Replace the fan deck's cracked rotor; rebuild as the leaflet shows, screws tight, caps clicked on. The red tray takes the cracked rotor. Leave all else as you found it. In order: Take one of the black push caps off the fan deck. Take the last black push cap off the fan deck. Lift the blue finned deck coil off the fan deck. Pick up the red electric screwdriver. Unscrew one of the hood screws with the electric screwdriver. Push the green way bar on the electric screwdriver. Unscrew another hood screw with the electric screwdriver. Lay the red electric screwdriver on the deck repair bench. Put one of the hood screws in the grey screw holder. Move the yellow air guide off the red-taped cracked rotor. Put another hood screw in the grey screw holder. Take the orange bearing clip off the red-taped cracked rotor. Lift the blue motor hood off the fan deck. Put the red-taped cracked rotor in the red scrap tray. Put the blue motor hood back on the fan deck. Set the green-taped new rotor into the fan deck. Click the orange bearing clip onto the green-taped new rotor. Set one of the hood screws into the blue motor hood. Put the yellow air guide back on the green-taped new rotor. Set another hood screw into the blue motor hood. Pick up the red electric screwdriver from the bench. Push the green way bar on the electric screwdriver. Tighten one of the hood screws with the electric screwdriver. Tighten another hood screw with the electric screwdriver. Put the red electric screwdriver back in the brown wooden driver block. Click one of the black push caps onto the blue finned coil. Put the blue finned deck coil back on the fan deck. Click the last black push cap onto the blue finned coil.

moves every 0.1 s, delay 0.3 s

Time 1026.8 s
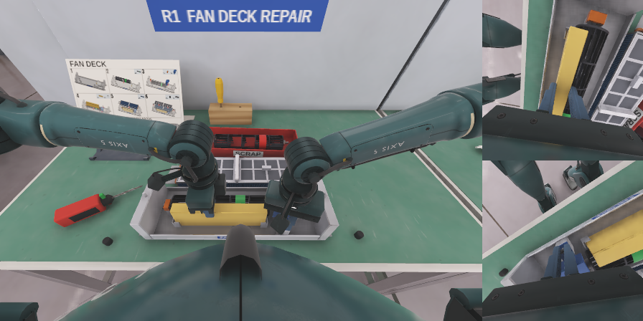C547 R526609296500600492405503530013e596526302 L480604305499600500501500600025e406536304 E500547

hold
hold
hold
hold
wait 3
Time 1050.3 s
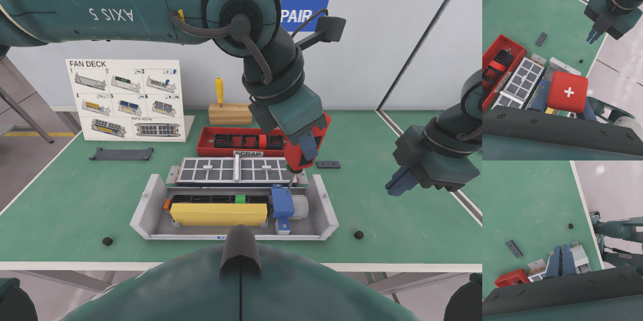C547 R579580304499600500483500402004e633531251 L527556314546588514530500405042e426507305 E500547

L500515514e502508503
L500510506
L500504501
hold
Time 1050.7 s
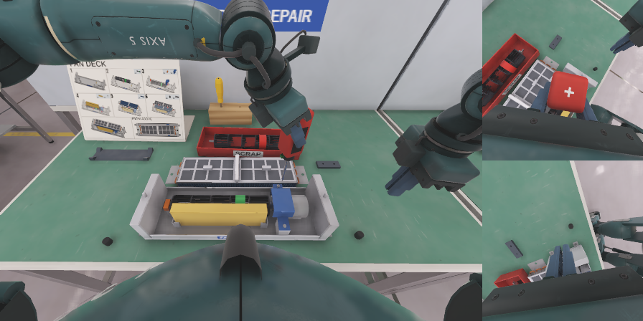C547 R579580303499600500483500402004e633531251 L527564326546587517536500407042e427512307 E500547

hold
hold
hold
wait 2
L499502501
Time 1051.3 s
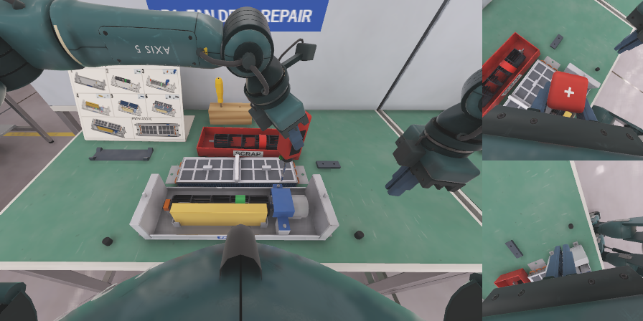C547 R579580304499600500483500402004e633531251 L527565326546587518536500407042e427513308 E500547

L499506502
L499509503500500501500
L499511502
L499511501
L499510500
L499509500
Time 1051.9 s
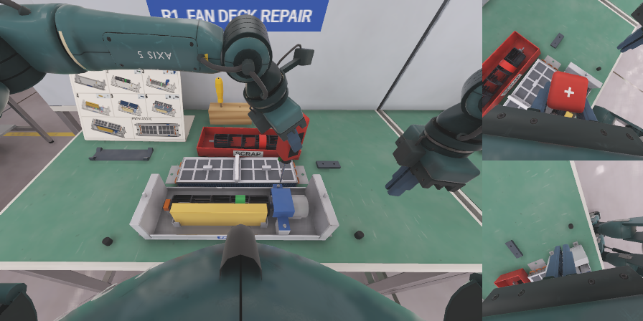C547 R579580304499600500483500402004e633531251 L527568327545588517536500407042e427515308 E500547

L500507500
L500506500
hold
L500506501
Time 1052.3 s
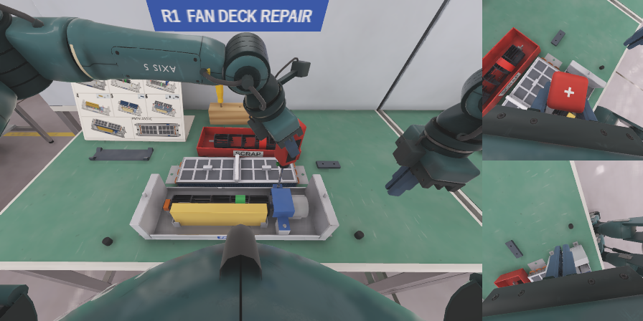C547 R579580304499600500483500402004e633531251 L527572327545588518536500407042e427517309 E500547

hold
hold
hold
hold
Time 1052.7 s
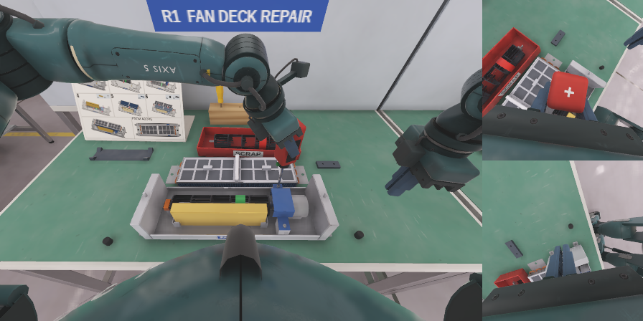C547 R579580304499600500483500402004e633531251 L527572327545588517536500407042e427517309 E500547

hold
hold
hold
hold
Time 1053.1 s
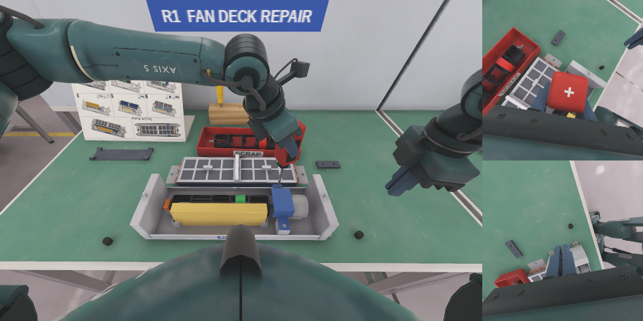C547 R579580304499600500483500402004e633531251 L527572327545588517536500407042e427517309 E500547

hold
hold
hold
hold
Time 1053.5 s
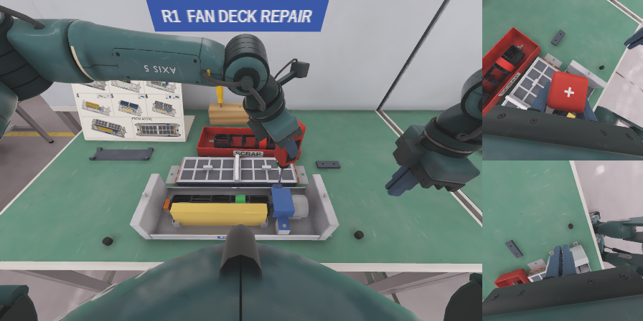C547 R579580304499600500483500402004e633531251 L527572327545588517536500407042e427517309 E500547

L500505500
hold
hold
L500505501
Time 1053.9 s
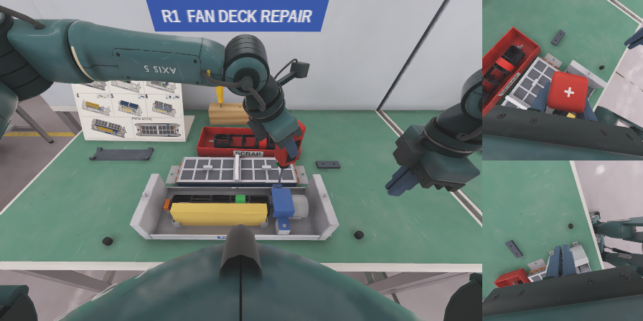C547 R579580304499600500483500402004e633531251 L527573327545588517536500407042e427517309 E500547

hold
hold
hold
L500505500
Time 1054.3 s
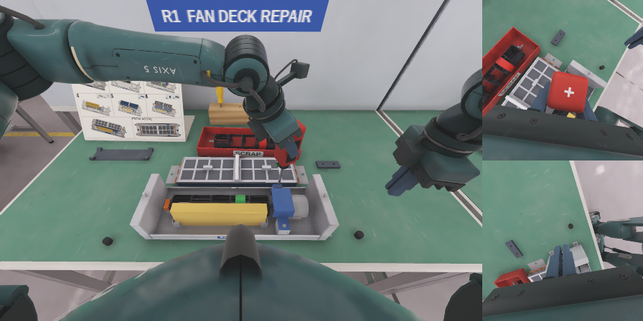C547 R579580304499600500483500402004e633531251 L527573327545588517536500407042e427517309 E500547

hold
hold
L500505501
hold
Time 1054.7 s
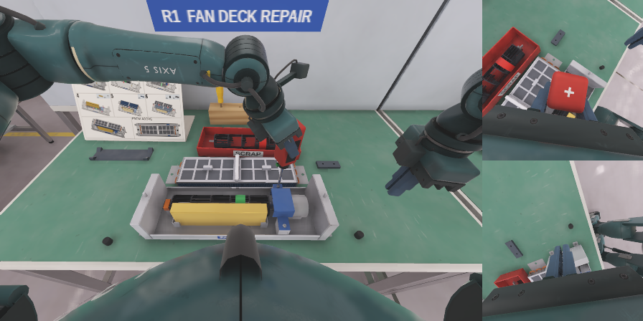C547 R579580304499600500483500402004e633531251 L527573327545588517536500407042e427517309 E500547

hold
hold
L500505500
hold
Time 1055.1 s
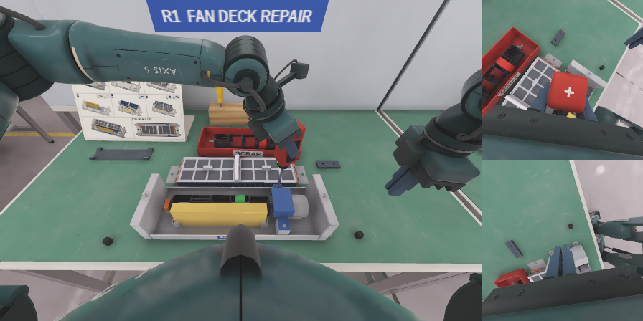C547 R579580304499600500483500402004e633531251 L527573327545588517536500407042e427517309 E500547

hold
L500505501
hold
hold
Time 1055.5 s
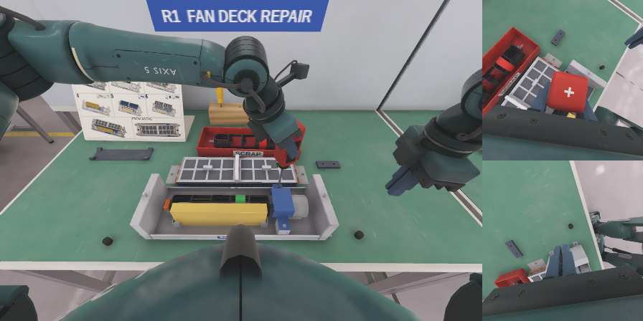C547 R579580304499600500483500402004e633531251 L527573327545588517536500407042e427517309 E500547

hold
L500505500
hold
hold
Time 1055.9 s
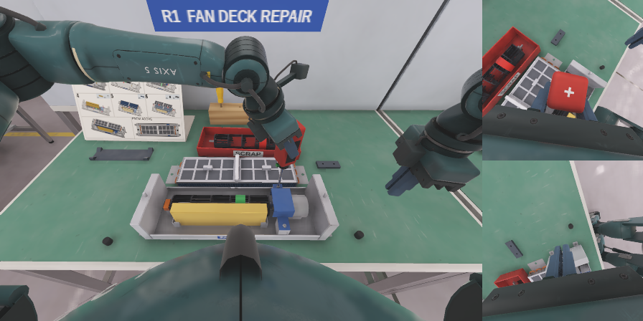C547 R579580304499600500483500402004e633531251 L527573327545588517536500407042e427517309 E500547

L500505501
hold
hold
hold
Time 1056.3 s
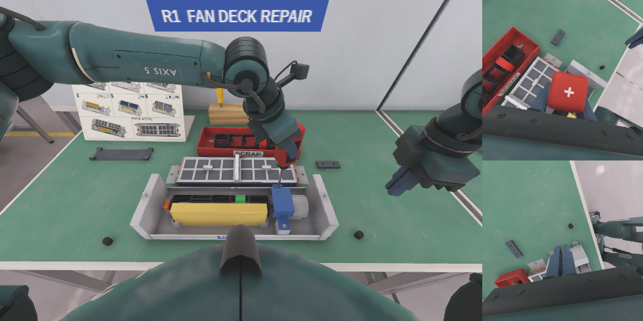C547 R579580304499600500483500402004e633531251 L527573327545587518536500407042e427517309 E500547

L500505500
hold
hold
hold
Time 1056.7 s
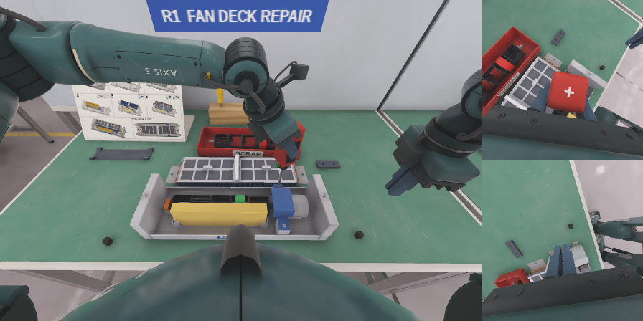C547 R579580304499600500483500402004e633531251 L527573327545588517536500407042e427517309 E500547

hold
hold
hold
hold
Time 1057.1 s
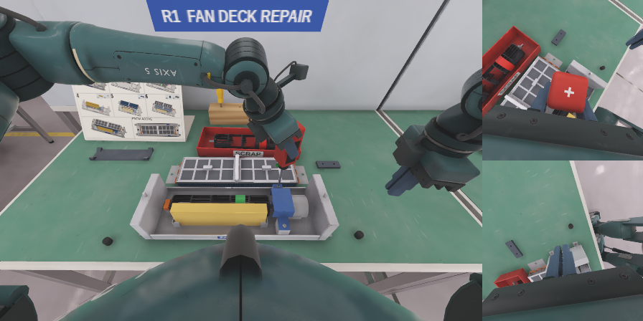C547 R579580304499600500483500402004e633531251 L527573327545588518538499408042e427517309 E500547

hold
hold
L500506500
hold
hold
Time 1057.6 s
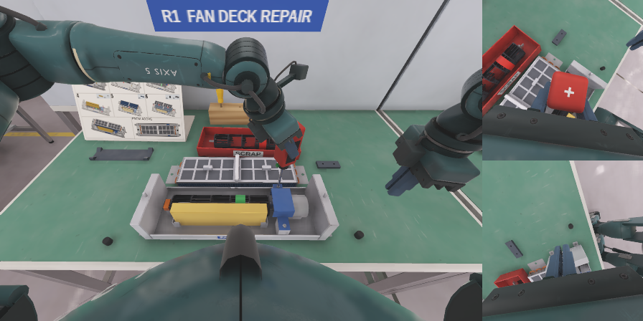C547 R579580304499600500483500402004e633531251 L527573327545587518538500407042e427517309 E500547

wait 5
L500503500500500501500
L500501500500499501500
L500499500500498500500
L500497500500498500500
L500495500500498500500
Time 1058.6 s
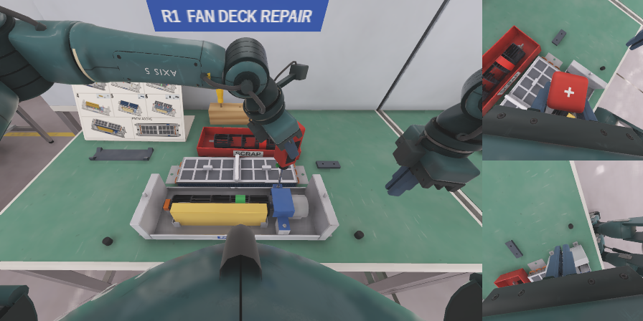C547 R579580304499600500483500402004e633531251 L527573327545588518538500408042e427517309 E500547

L500494500
L500495499
L500495499
hold
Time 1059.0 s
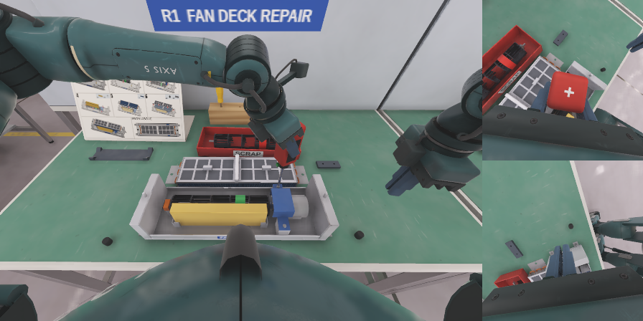C547 R579580304499600500483500402004e633531251 L527572327544588519541500409042e428516309 E500547

hold
hold
L500496500
L499493501500498500500
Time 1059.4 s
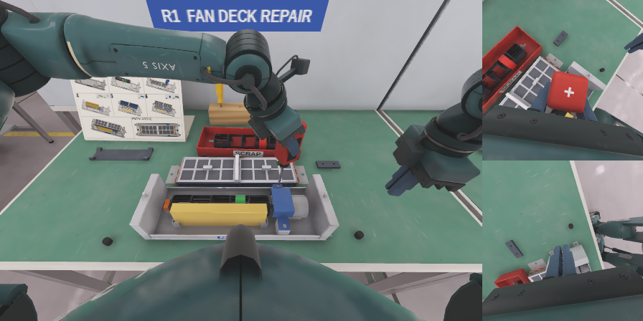C547 R579580304499600500483500402004e633531251 L527571327544588519541500409042e428515308 E500547

L494489503500494500500
L488487506500489500500
L480488510500481500500
L474491514500475500500
L471494516500472500500e491483490
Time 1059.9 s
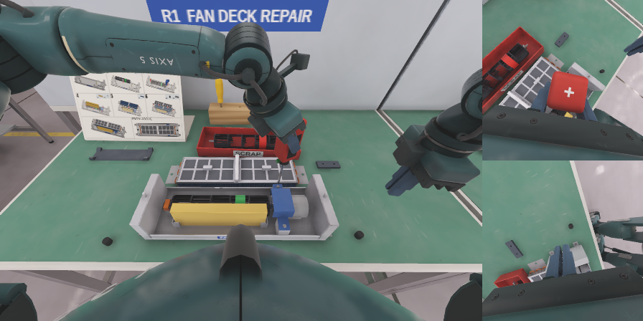C547 R579580304499600500483500402004e633531251 L524567328542588523549500413042e426512307 E500547

L470495516499470500500e492484491
L469496516499470500500e494487492
L468497516500470500500
L468498515500470500500
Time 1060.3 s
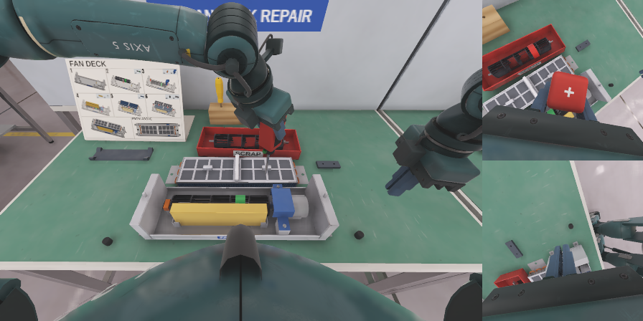C547 R579580304499600500483500402004e633531251 L514564334531588537576500436042e422505303 E500547

L468497515499469500500
L468498515499469500500
L468499514500470500500
L468499513500471500500
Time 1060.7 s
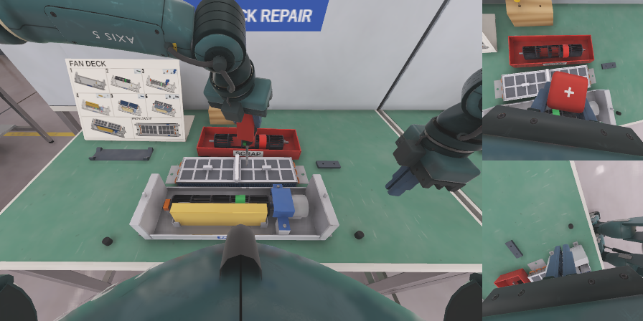C547 R579580304499600500483500402004e633531251 L498563342508588547598500483042e420502301 E500547

L470498512500472500500
L474498511500475500500e503496499
L479499509500479500500e503496499
L485499505500485500500e502498500
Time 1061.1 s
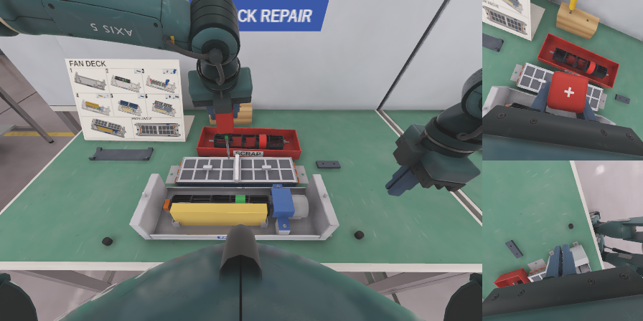C547 R579580304499600500483500402004e633531251 L485563347489588547598500522042e420500300 E500547

L491499503500492500500e501499500
L496499501500496500500
hold
hold
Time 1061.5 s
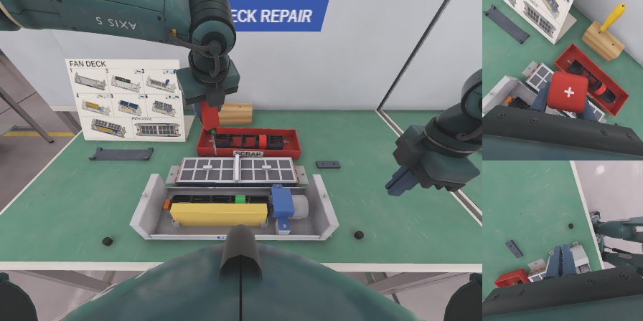C547 R579580304499600500483500402004e633531251 L477563350477588542588500548042e421500300 E500547

B500500499
B501499492
B501497480
B502496465
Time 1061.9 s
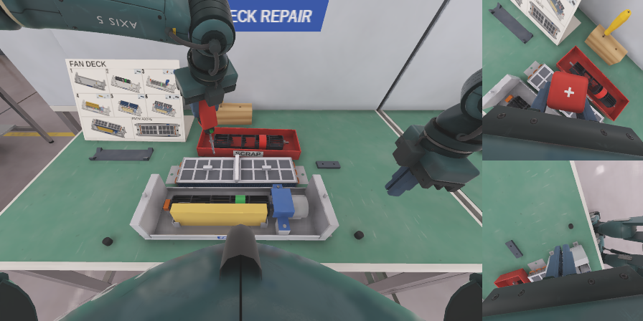C547 R579580304499600500483500402004e633531251 L476563351476588542587500550042e421500300 E500547

B503494452
B504493441
B504491434
B504491429
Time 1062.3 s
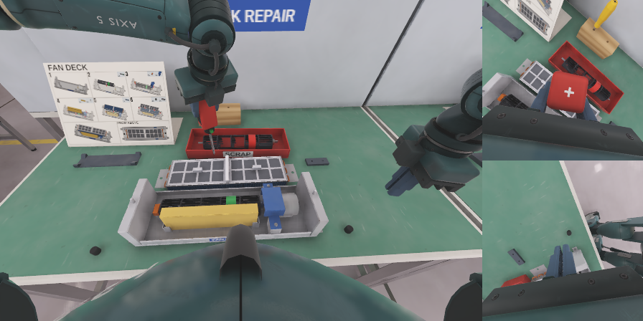C547 R579580304499600500483500402004e633531251 L477563351476588542587500550042e421500300 E500547

B504491428
B504491430
B504492436
L500499500 B504493444
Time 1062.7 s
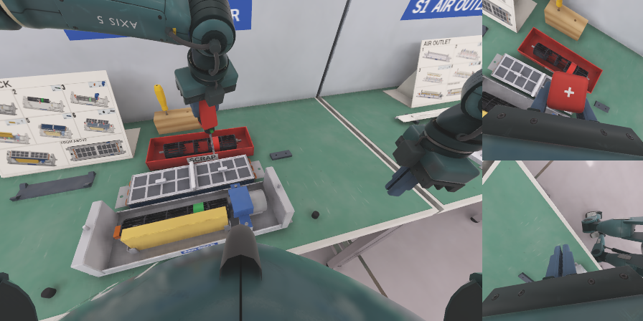C547 R579580304499600500483500402004e633531251 L477563351476588542587500550042e421500300 E500547

B503495455
B502496467
B501498482
hold
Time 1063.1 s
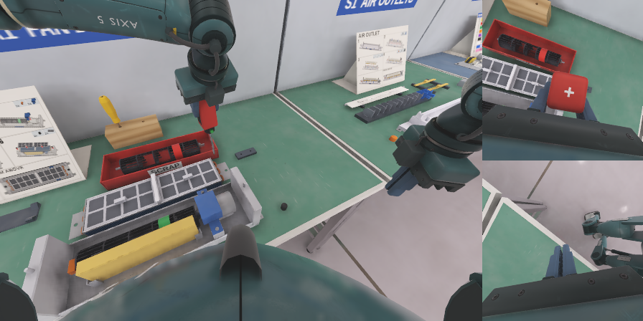C547 R579580304499600500483500401004e633531251 L476563351476588542587500550042e421500300 E500547

hold
hold
hold
hold
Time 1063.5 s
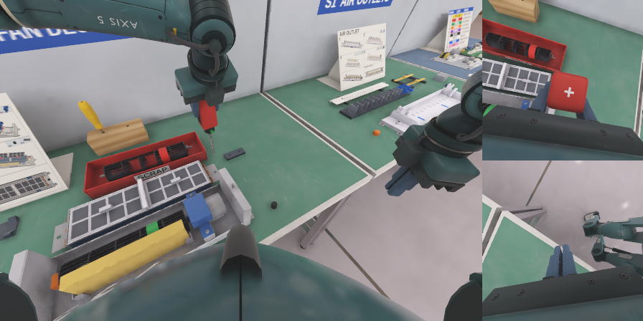C547 R579580304499600500483500402004e633531251 L477563351476588542587500550042e421500300 E500547

L496499502
L490499505
L481499509
L473499514
L465499518
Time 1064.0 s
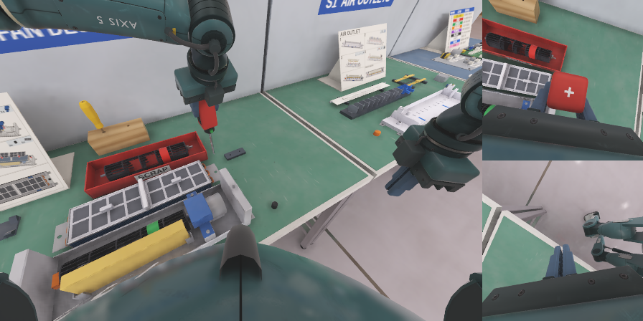C547 R579580304499600500483500402004e633531251 L475563351476588542587500550042e419500299 E500547

L458499522
L455499524501500500500
L454499524
L454499524e479507490
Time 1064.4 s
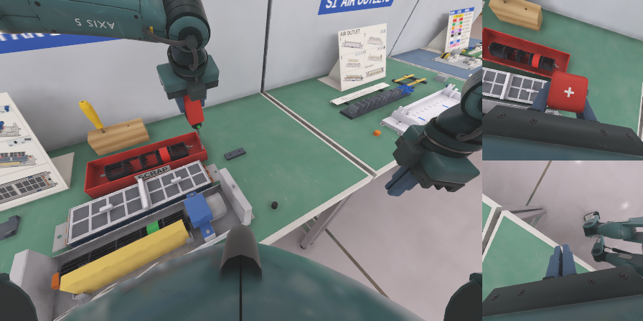C547 R579580304499600500483500401004e633531251 L462563358476588541587500550042e409503297 E500547

L453499524e482507491
L454498524e484508492
L454499523501501501500e487508494
L454499523
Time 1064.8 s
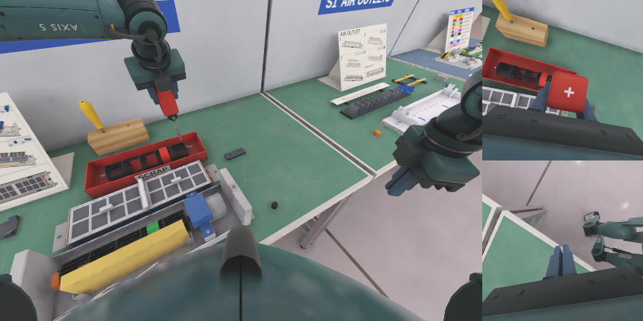C547 R579580304499600500483500402004e633531251 L442563369476588541587500550042e400507293 E500547

L454498524
L455498524
L454499524
L454498523
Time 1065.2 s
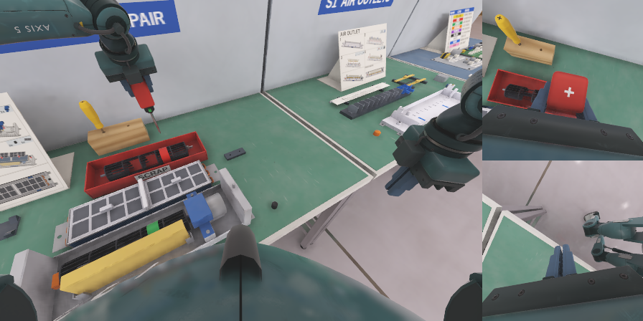C547 R579580304499600500483500402004e633531251 L421563379476588542587500549042e395511291 E500547

L457498522501500500500
L463498520
L470499516
L480499511
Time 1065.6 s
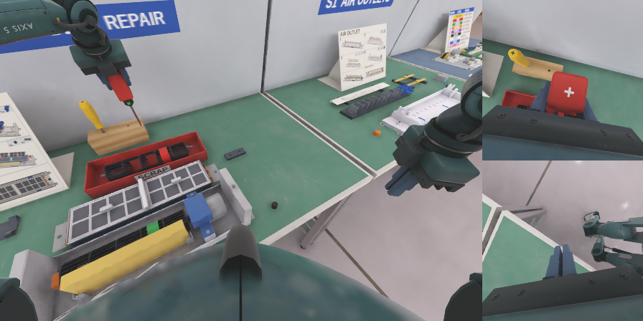C547 R579580304499600500483500402004e633531251 L401563389477588541587500549042e396516294 E500547

L489498507
L496498503
hold
hold
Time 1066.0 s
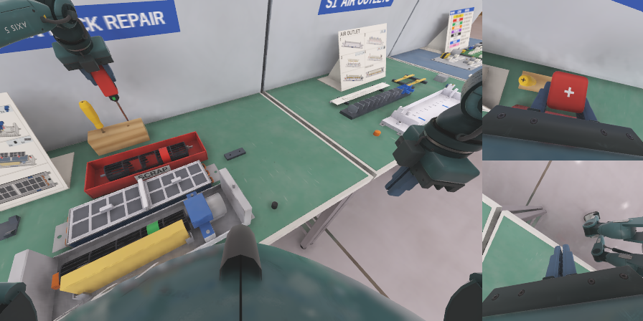C547 R579580304499600500483500402004e633531251 L389564395477588542587500549042e400519297 E500547

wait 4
L500500499
L499502498
L498505497
L498508497501500501500
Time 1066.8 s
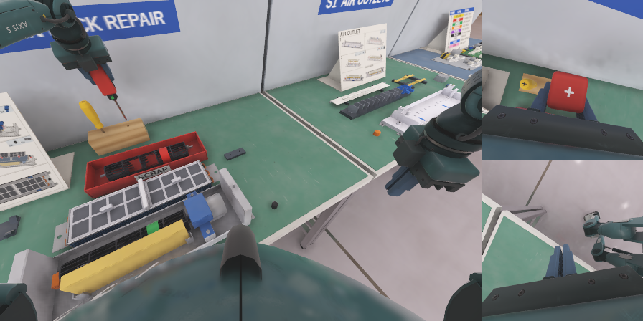C547 R579580304499600500483500402004e633531251 L389563396477588542587500549042e400519297 E500547

L499509498
L499509499
L500509500
L500507500
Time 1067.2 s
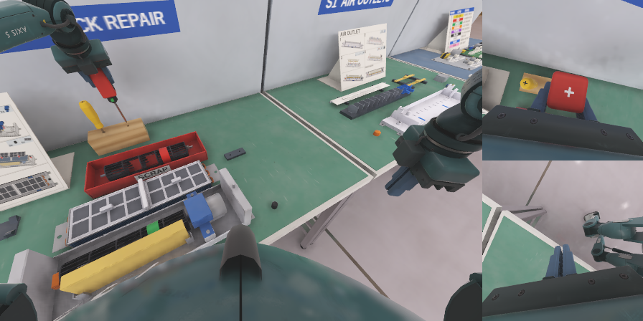C547 R579580304499600500483500402004e633531251 L388567395476587542587500549042e397520296 E500547

L500503499
L501500499
hold
hold
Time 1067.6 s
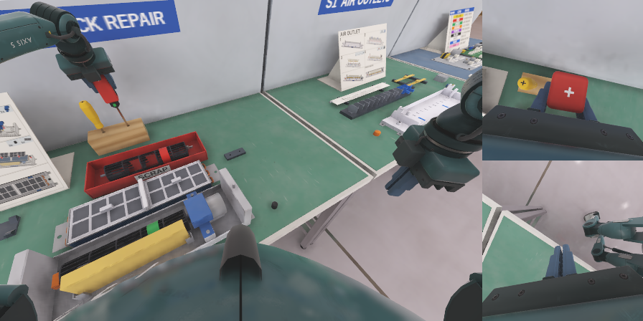C547 R579580304499600500483500402004e633531251 L388570395476587542587500549042e397522296 E500547

L500504500
L500511500
L500520500
L500526500
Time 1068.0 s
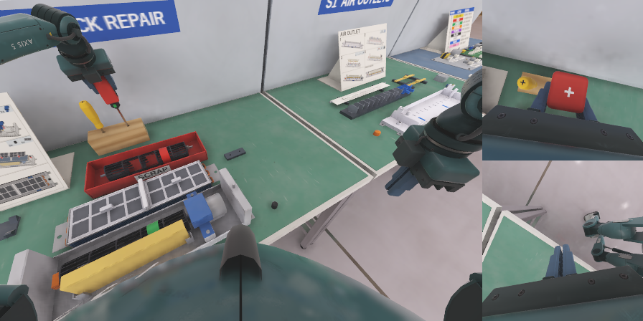C547 R579580304499600500483500402004e633531251 L388572395476587543587500549042e396522296 E500547

L500522499
L500516499
L500511499
L500508499
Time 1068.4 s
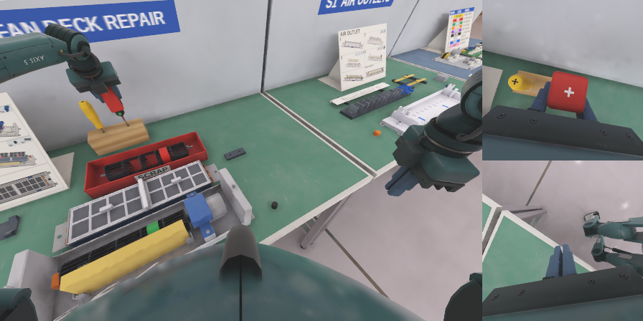C548 R579580303499600500483500402004e633531251 L388581395476587543587500548042e396526296 E500547

hold
L499502499
hold
hold
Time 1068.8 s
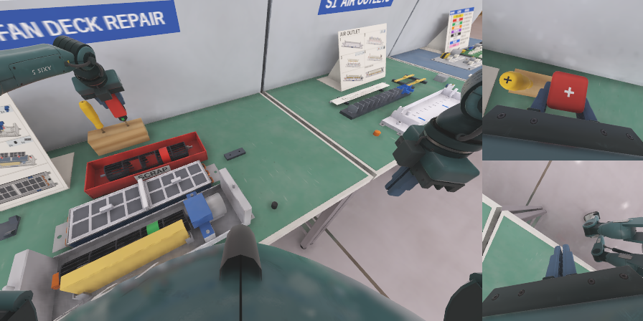C547 R579580304499600500483500402004e633531251 L388585395476587543587500548042e396527296 E500547

L500500499500500500500
L501499500e501496499
L501498500500500500500
L500499500500500500520
L500499500
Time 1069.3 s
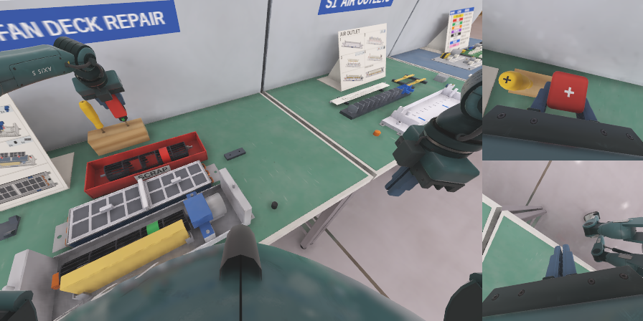C547 R579580304499600500483500402004e633531251 L388585395476587543588500548042e396527296 E500547

hold
hold
hold
L501497499
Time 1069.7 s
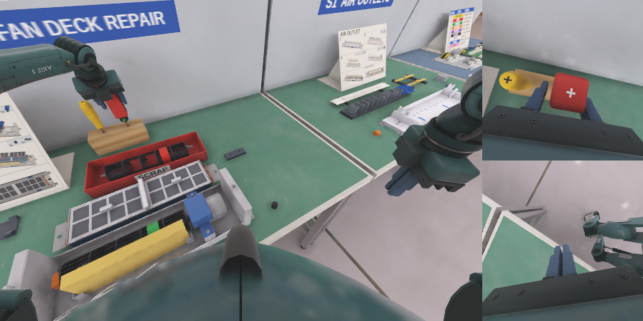C547 R579580304499600500483500402004e633531251 L388584395476587543588500548062e396527296 E500547

L502493496
L504487493
L506481490
L508474487
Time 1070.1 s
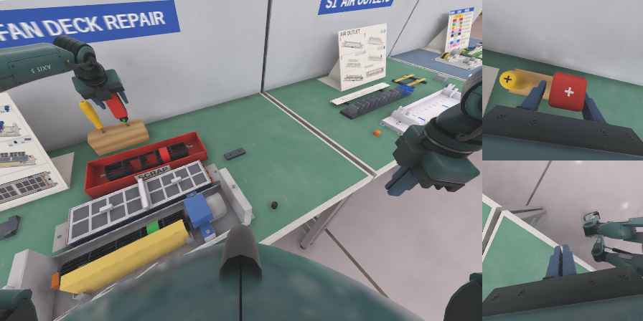C547 R579580304499600500483500402004e633531251 L388583394476587543588500548062e395526296 E500547

L508469484
L508470485
L507475486
L507484483499497498500
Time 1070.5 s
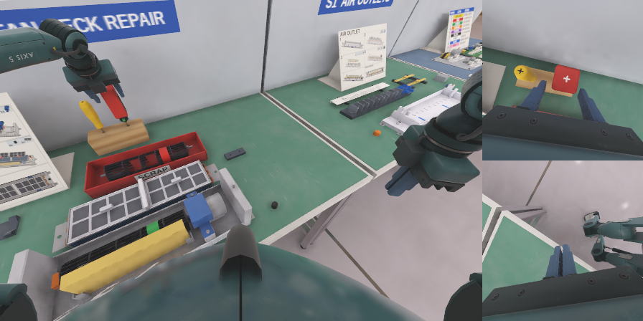C547 R579580304499600500483500402004e633531251 L391572389476587544587500548062e391520291 E500547

L507493477498493496500
L508502468496487494500
L509510459494482492500e488495483
L509516453493480490500
